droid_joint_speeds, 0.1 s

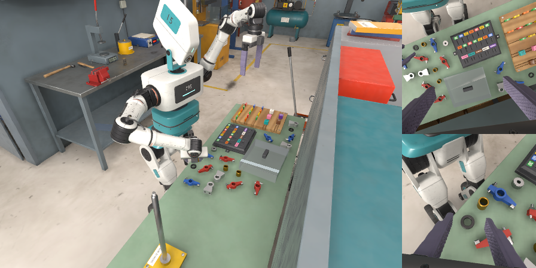R joints 104 52 -125 112 -51 62 -95, 305 -151 74, -41 42 -81, 72 70 0, 60. L joints 161 18 -135 69 -27 107 -147, 403 178 500, 0 0 -100, 0 100 0, 128. Torso joints 311. Base. Camera 944 -860 917, -52 63 -58, 77 64 0

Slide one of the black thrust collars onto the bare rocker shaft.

[-0.09, -0.04, -0.03, 0.05, -0.08, -0.14, 0.05, 0.53, 0.00, 0.00, 0.00, 0.00, 0.00, 0.00, 0.00, 0.00, -0.001, 0.000, 0.000, 0.00]
